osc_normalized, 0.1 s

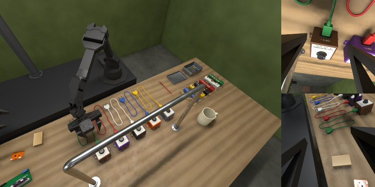R 246 -118 216, 20 88 -42, 98 -18 8, 66. L 436 164 97, 41 4 -91, 1 100 4, 62. Camera 763 170 782, -47 40 -79, 56 82 8

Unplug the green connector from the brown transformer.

[0.000, 0.000, 0.000, 0.000, 0.000, 0.000, -1.00, 0.020, -0.009, -0.046, -0.013, 0.001, -0.006, -0.52]
